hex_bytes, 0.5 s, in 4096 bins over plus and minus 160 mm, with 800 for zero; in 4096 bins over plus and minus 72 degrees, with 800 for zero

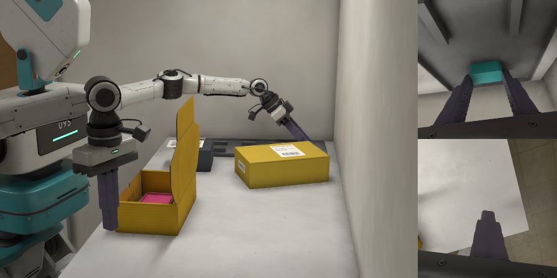R -200 476 1056, 0 100 0, -57 0 -82, 0. L 332 580 1935, 66 74 -8, 12 0 99, 51. Base. Camera 1411, 0 28 96, 100 1 0

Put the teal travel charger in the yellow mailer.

800800800800800800FFF8236B22E784A8498BDA34800800800
